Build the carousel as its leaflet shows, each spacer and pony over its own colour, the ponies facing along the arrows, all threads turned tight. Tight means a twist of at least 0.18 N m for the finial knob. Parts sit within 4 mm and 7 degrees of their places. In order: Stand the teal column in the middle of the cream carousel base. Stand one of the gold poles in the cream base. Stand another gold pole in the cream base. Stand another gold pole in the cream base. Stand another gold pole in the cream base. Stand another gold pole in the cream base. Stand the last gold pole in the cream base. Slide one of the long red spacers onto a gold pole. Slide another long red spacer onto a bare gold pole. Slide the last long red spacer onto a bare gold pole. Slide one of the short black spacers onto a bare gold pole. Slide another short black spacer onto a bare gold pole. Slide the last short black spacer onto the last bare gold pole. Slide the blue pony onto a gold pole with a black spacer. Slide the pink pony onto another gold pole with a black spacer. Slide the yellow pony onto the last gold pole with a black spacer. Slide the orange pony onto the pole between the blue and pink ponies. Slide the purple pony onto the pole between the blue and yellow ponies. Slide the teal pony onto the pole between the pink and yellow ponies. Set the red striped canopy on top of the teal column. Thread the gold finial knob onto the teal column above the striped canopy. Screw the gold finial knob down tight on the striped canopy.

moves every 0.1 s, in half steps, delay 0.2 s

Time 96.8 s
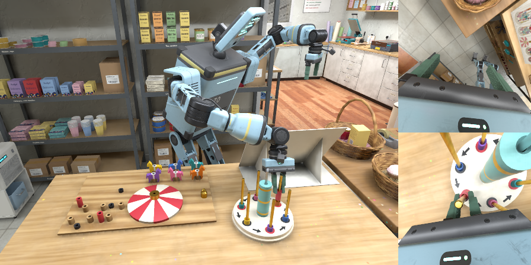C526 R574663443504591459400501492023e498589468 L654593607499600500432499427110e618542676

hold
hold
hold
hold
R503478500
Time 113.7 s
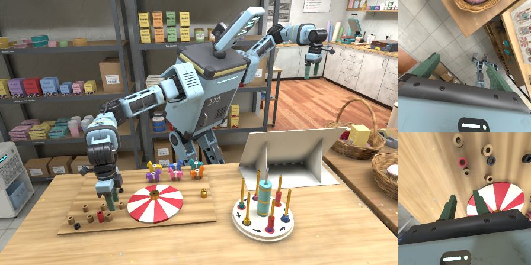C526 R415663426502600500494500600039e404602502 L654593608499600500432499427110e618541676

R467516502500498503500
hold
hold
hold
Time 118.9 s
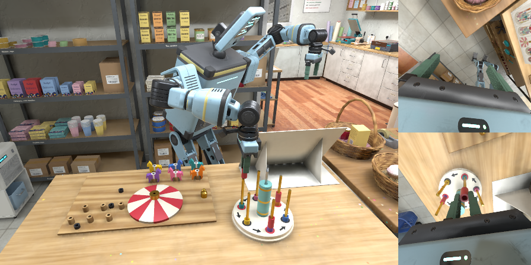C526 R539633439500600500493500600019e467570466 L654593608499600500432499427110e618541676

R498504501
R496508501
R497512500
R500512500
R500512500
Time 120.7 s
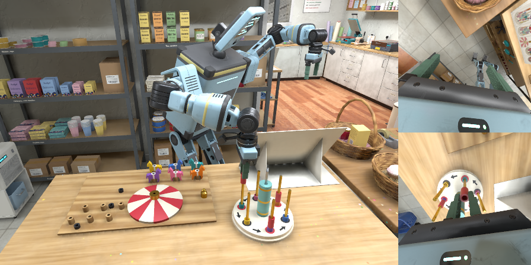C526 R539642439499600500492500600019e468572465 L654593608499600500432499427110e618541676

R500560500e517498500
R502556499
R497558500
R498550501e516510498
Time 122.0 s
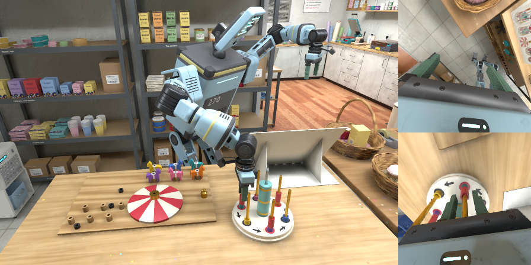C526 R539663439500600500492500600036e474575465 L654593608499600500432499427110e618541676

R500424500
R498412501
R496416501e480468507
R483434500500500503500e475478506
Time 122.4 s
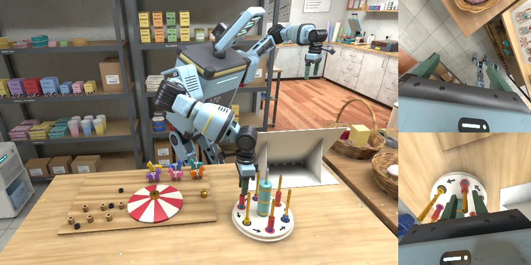C526 R539651439501600500492500600036e470568466 L654593607499600500432499427110e618541676

R454460502499498506500e459488505
R424484505500496507504e433500507
R404500504499494508500e420510510
R395508506500494510500e414516514
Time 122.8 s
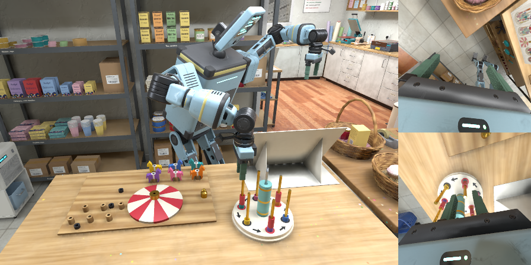C526 R531639440498600500491500600036e460565468 L654594608499600500432499427110e618541676

R393514507500494510500e418524517
R395516506498494511500e418530521
R395522506498494511500e419540525
R395524506500494510500e420550530
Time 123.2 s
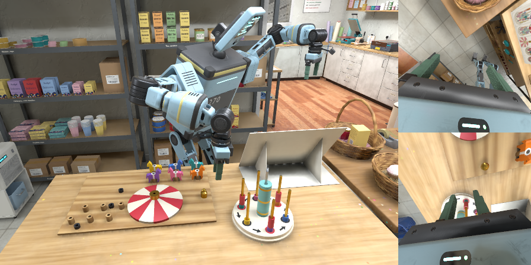C526 R508640441491600498486500599040e441570471 L654593607499600500432499427110e618541676

R395522506500494510500e420560537
R395524506498494511500
R395528506498494511500
R396526505498494511500
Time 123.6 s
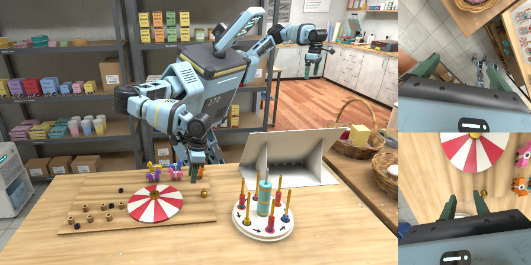C526 R485646442484599497482500598040e423584480 L654593607499600500432499427110e618541676

R396528505498494511500
R395528503497494510500e449568565
R395530503497494510500
R396530505497494512500
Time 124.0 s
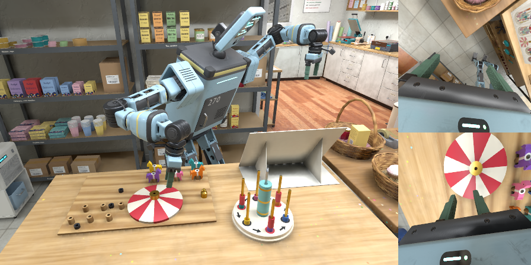C526 R462652443477597495477500597040e411601493 L654593608499600500432499427110e618541676

R396532505497494512500
R398532504497494510500
R398536504497494510500
R398538504497494510500
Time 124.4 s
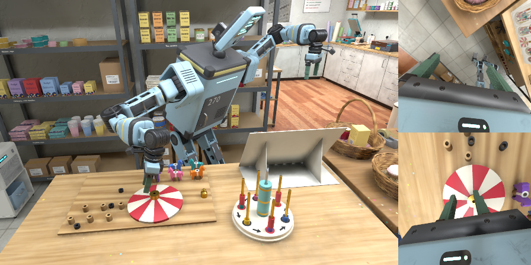C526 R439659444471595492473500596040e403610508 L654593608499600500432499427110e618541676

R400540502497494510500e477504552
R405540503497494510500e479498548
R424542505496496508500
R447540502496498505500
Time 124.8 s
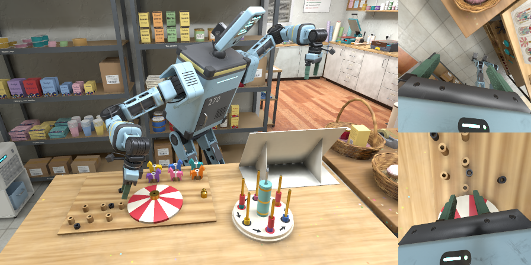C526 R417667445465593489468500595040e398612520 L654593608499600500432499427110e618541676

R473524500
hold
R500500500
hold
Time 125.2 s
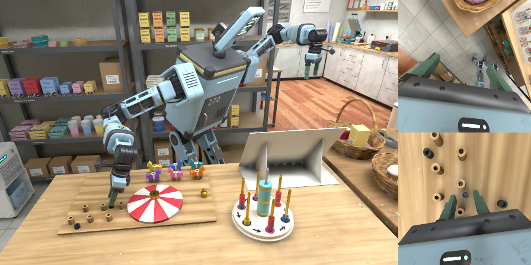C526 R407674446462592486467500594040e397613523 L654593607499600500432499427110e618541676

R500502500
R500514500
R500526500
R500528500
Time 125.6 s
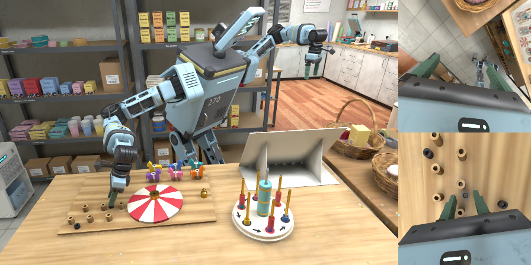C526 R407675446462591486467500594040e397613523 L654593608499600500432499427110e618541676

R500522500
R500514500
hold
hold
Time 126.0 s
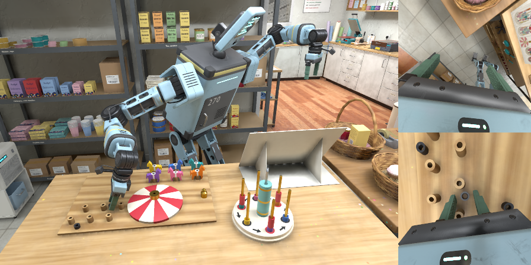C526 R407680446462591486467500594040e397614522 L654593607499600500432499427110e618541676

hold
R500500500500498500461
hold
hold
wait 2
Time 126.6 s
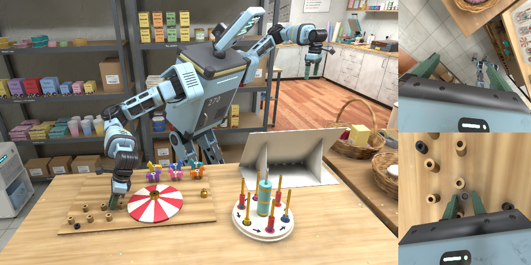C526 R407680446462591486466500594020e397614522 L654593608499600500432499427110e618541676

hold
R500486500
R500464500
R507446502500498500500
R521438502500492500500
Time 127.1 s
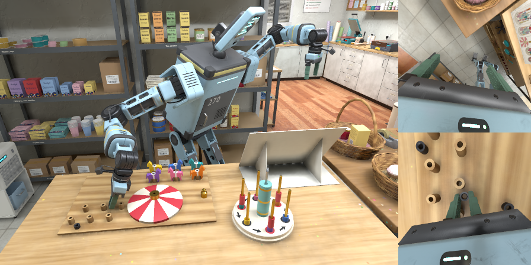C526 R407678446462591486466500594019e397614523 L654593607499600500432499427110e618541676

R544438499501480502500
R573444498501466502500
R592450499500458500500
R599456499500454500500e504478472
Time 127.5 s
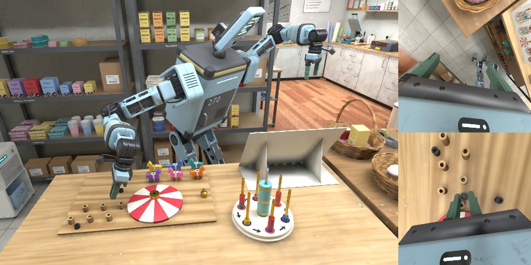C526 R414665446463591482456500590019e396611522 L654593608499600500432499427110e618541676

R603460498500452500500
R604464500502452499500
R607468500502452499500
R607470500500452500500
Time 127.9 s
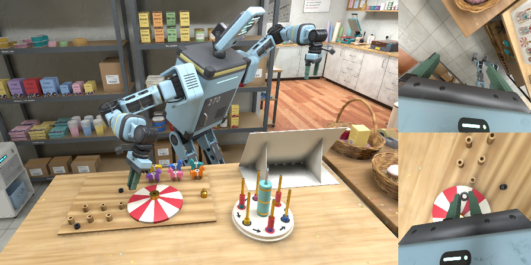C526 R436655446472591470427500569019e398607515 L654593608499600500432499427110e618541676

R608470502500450500500
R608470502502450499500
R608472502502450499500
R608474502502450499500
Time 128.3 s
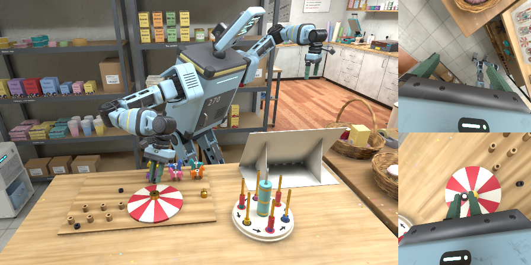C526 R460648446484591462407499537019e403602503 L654593608499600500432499427110e618541676

R610476503500450497500
R611476505499450498500
R611478505500450500500
R611478505502450499500
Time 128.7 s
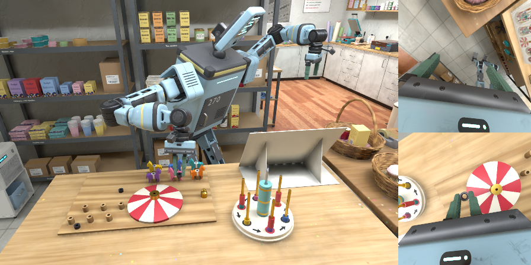C526 R485642447500591459400500500019e412594490 L654593607499600500432499427110e618541676

R611480505502450499500
R611480505502450499500
R611484505499450498500e571456457
R611486505499450498500e573464461
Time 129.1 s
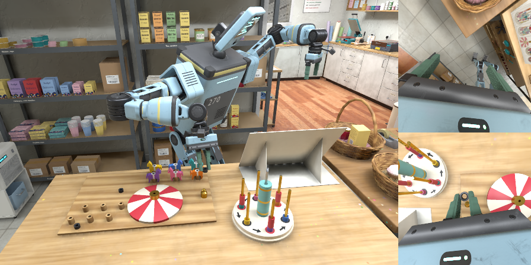C526 R509638448515592462407499462019e427582477 L654593607499600500432499427110e618541676

R610488508502448499500e579468466
R612488506502448499500
R608500507502450499500
R605506507499452498500
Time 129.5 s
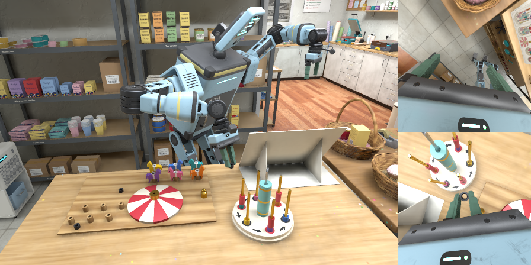C526 R534635450528592471429500430019e445573470 L654593607499600500432499427110e618541676

R584516505499462498500
R550526503502476499500
R520524500502490499500
R504512499
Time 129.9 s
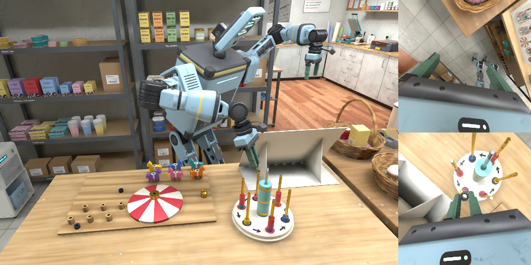C526 R554637451536591481455500411019e460571466 L654593608499600500432499427110e618541676

hold
hold
R499502498
R497504500500498500500
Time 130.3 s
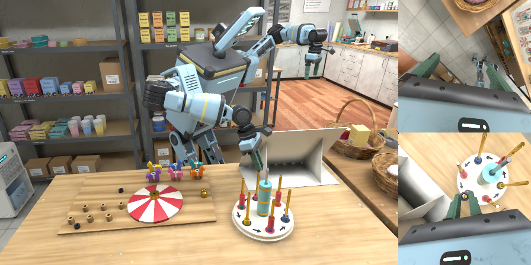C526 R556639451537591483457500410019e461571466 L654593608499600500432499427110e618541676

R497504500
R497504500
R497506500
R498508501
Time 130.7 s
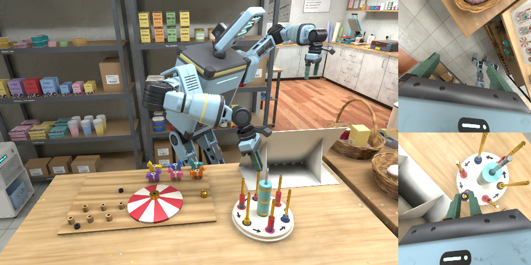C526 R555640451537591483458500409019e460572466 L654593608499600500432499427110e618541676

R500510500
R500512500
R500512500e502512499
R500508500
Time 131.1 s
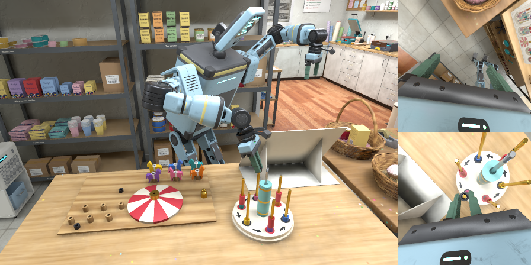C526 R555642451537591483457500410019e460572466 L654593608499600500432499427110e618541676

hold
hold
hold
R500516500
R501534502
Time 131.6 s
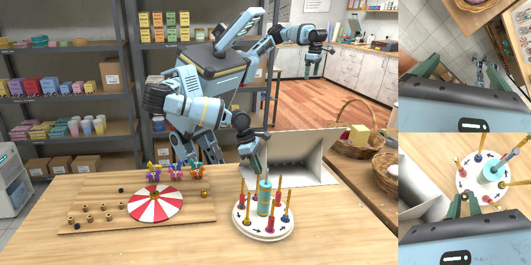C526 R555643451537591483457500410019e460574466 L654593608499600500432499427110e618541676

R503550500
R502558499e520502497
R500562500e520506497
R500560500e520508497
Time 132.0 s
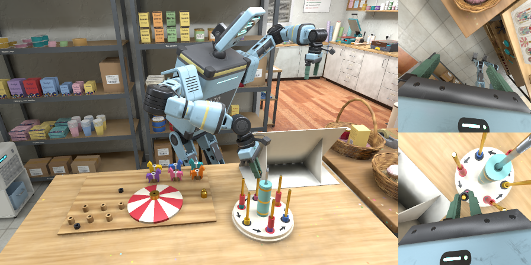C526 R555652451537591483457500410019e463575465 L654593608499600500432499427110e618541676

R497562500e530506497
R500556500e529500499
R500544500e522502499
R500530500500500500516e514502499
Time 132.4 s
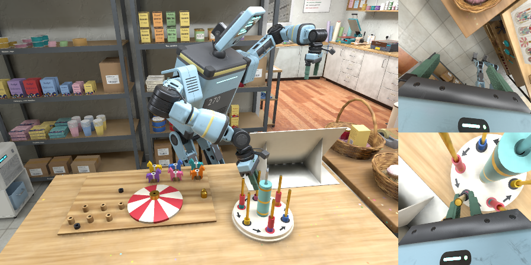C526 R555665451537591483457500410019e469576465 L654593607499600500432499427110e618541676

R498516501e507502500
Re503496500
hold
hold
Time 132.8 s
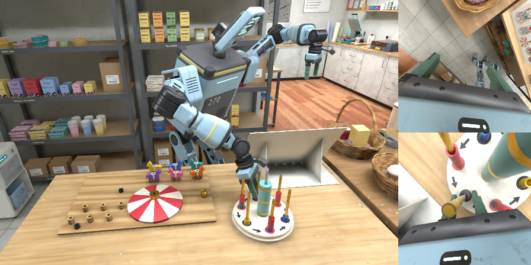C526 R555670451537591483457500410035e471577465 L654593607499600500432499427110e618541676

hold
hold
R500478500
R500452500
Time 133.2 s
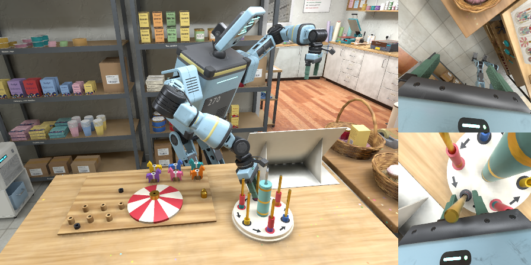C526 R555670451537591483457500410035e472576465 L654593608499600500432499427110e618541676

R500424500
R500406500
R502398499e470464510
R498404501
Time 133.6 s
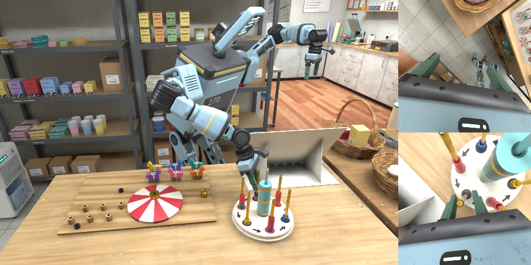C526 R555655451537591483457500410035e467569466 L654593608499600500432499427110e618541676

R485426504
R468448504
R436478508
R411494511500502500504
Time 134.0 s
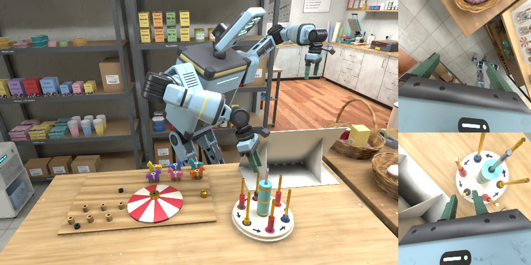C526 R552638452537591483457500409035e458564468 L654593608499600500432499427110e618541676

R398506514
R396512515
R398518514
R398522514
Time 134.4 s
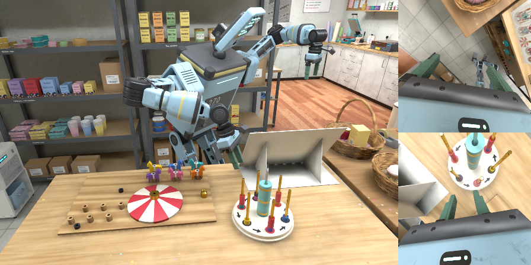C526 R530638454537591482457500410039e435573474 L654593608499600500432499427110e618541676

R396524515e401610568
R396524515e417612582
R397526512e429608593
R397528512e440594600
